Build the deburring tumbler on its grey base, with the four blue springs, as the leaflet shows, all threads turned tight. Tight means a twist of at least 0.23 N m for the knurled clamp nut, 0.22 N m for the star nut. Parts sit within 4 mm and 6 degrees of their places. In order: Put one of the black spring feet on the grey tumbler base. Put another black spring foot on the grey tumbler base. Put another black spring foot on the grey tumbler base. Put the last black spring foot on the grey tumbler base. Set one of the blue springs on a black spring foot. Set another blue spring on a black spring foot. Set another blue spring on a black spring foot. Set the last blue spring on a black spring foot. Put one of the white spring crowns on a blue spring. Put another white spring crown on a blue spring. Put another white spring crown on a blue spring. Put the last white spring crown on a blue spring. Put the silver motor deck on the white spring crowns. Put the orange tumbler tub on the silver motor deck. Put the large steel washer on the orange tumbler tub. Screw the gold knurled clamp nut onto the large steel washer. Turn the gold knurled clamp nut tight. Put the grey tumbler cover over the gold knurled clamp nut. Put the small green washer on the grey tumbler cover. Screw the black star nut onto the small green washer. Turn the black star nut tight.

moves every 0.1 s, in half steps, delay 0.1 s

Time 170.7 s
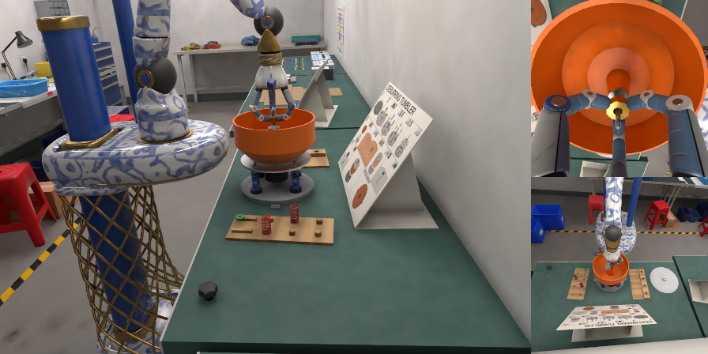C524 R501574512500600500413500550025t500478632i517509632m482510632e440459520

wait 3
R500500500
R500504500i494494496m507494495
R500508500
R500510500
R500510500
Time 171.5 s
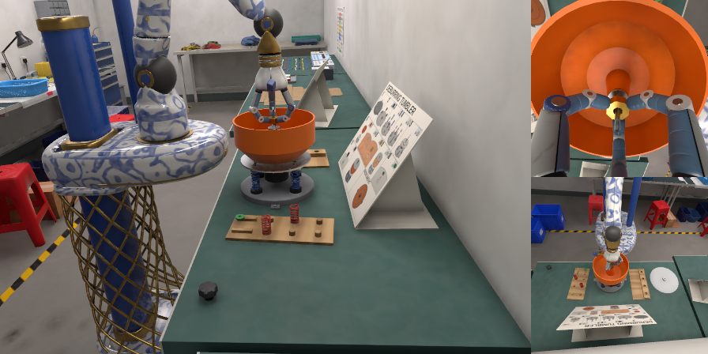C524 R501575512500600500413500550025t500478632i517509632m482509632e440459519

R500510500
R500508500
R500498500
hold
R500500500
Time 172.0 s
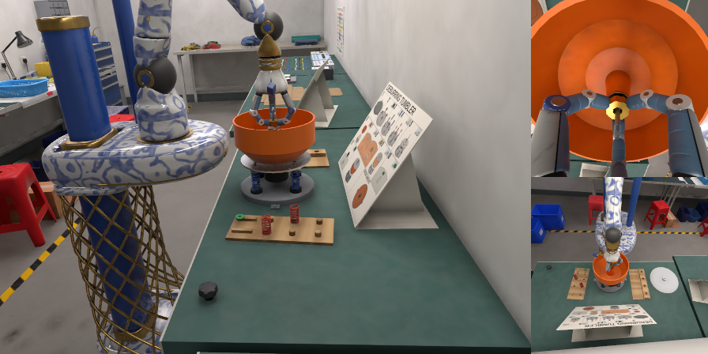C524 R501577512500600500413500550026t500477632i518508632m482509632e442459519

hold
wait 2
R500500500500522500500
R500500500500548500500t500510495i490492493m510492493
R500500500500578500500i489492492m511491492
R500500502500602500500
